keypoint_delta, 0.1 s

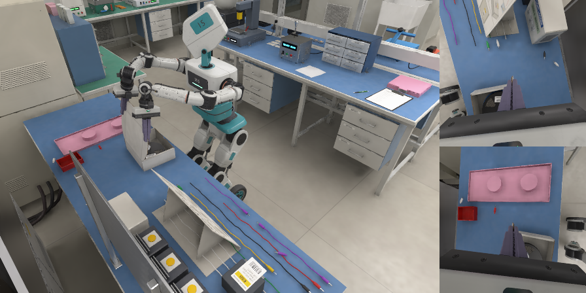R -564 876 1430, -32 95 3, 79 25 57, 2. L -376 877 1168, -7 95 -31, -79 -25 -56, 2. Base. Camera 1909, 0 62 78, 100 0 0

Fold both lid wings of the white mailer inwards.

R506501505506503505500501499 L508500504506503504498501501 B500500500
